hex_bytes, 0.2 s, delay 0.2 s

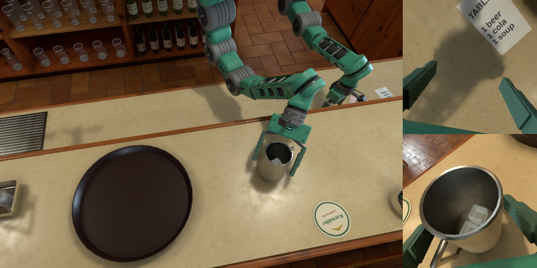R 211 738 340, -35 59 -73, -90 0 44, 104. L 564 976 719, 0 100 0, -83 0 -56, 104. Base. Camera 1029, 0 86 51, 100 0 0

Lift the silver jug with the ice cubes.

7F97FD7FE800800800732800800800800800800000800800800
